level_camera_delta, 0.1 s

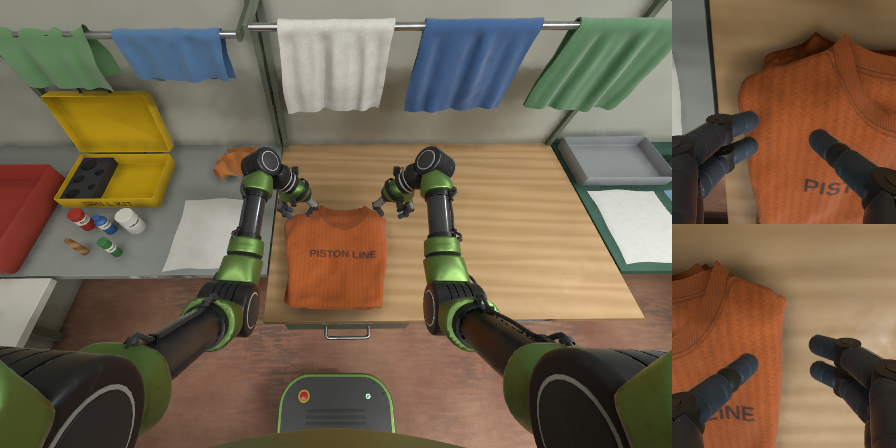R 171 768 520, 0 100 7, 100 0 4, 40, tips 0 -29 146, 12 28 147, -12 28 147. L -115 769 519, -1 100 7, 100 1 -4, 39, tips 0 29 146, 12 -28 146, -12 -28 147. Base. Head 0 58. Camera 1699, 0 85 53, 100 0 0

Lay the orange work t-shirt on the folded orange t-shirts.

R500504510499504501501t500500500i500501500m500501500 L503504510499496499501t500500500i500499500m500500500 B500500500
